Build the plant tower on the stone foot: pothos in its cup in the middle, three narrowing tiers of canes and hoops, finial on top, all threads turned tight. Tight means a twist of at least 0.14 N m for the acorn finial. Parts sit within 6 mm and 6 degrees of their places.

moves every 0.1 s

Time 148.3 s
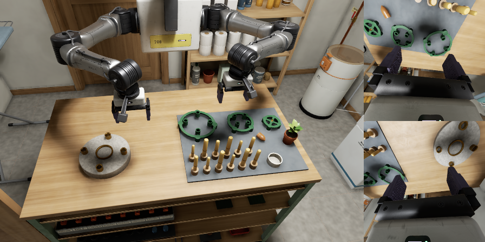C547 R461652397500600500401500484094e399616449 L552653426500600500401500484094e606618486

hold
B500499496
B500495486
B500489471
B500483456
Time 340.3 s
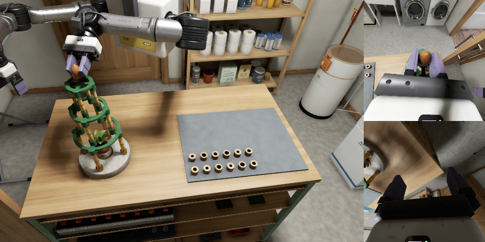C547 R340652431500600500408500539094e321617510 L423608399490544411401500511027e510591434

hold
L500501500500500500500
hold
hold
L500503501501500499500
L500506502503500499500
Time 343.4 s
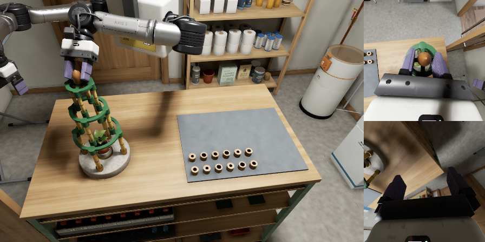C547 R340652431500600500408500539094e321617510 L423613399492568428401500512040e508594433

L500501499520500498500
L500502500520500498500e492499500
L500502501520500498500
L500502502519500498500
L500503501519500498500
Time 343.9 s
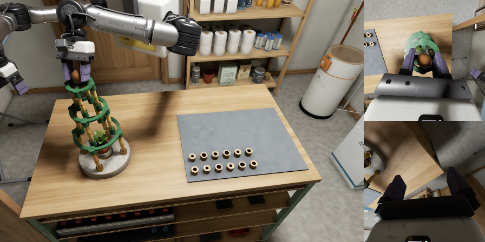C547 R340652431500600500408500539094e321617510 L423614399495590456401500512040e504595432

L500503502519500497500
L500502502519500497500
L500502502520500498500e486500501
L500502501520500498500e486495503
L500501501518500498500
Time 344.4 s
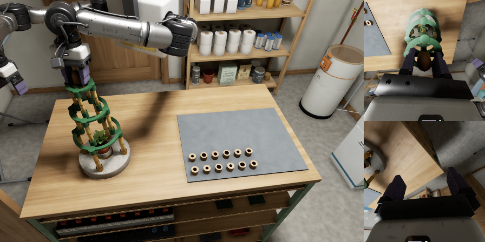C547 R340652431500600500408500539094e321617510 L423615400499599489401500512040e497595432

L500501502515500498500e488496503
L500501501509500499500
hold
hold
hold
L500499500
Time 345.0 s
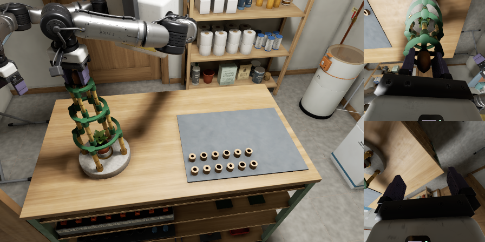C547 R340652431500600500408500539094e321617510 L423615400500600500401500512040e493594433

L501498501500496500497e501494502
L501498501500477500500e502491504
L501499500499456500500
L500500500499445500500
L500500500500443500500
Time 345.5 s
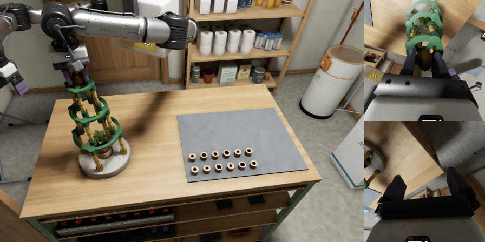C547 R340652431500600500408500539094e321617510 L423615400500600499412500453037e494591434

L500500500500443500500e500492503
L500500500500442500500
L500499500500442500500
L500501499500446500500e500493504
L500500500499465500500
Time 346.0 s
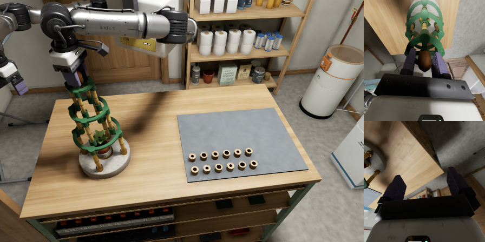C547 R340652431500600500408500539094e321617510 L423615400501600500490500400037e494588436

hold
hold
L500500500500500501494
hold
hold
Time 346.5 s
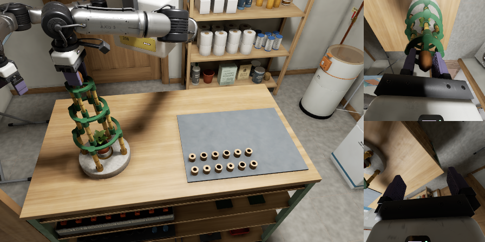C547 R340652431500600500408500539094e321617510 L423615400500600499495499400036e494587436

hold
L500500500500500500494
hold
L500500499500500500494
hold
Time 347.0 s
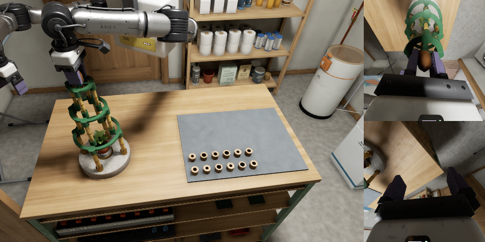C547 R340652431500600500408500539094e321617510 L423615400500600499495499400028e494587436

L500500500500504499494
L500500501500522499500
L499500500501542500500
L500500500501553500500
L500501500500555500500e500505498
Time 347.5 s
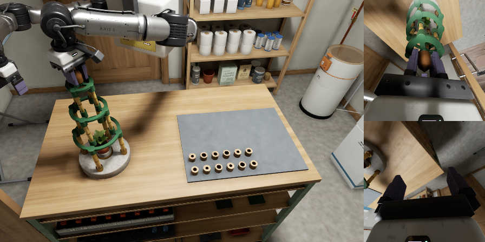C547 R340652431500600500408500539094e321617510 L423615400500600500441500419028e494590435

L500501500500555500500
L500501500500555500500
L500501500500555499500
L500501500500555499500e499505498
L500501500500555499500
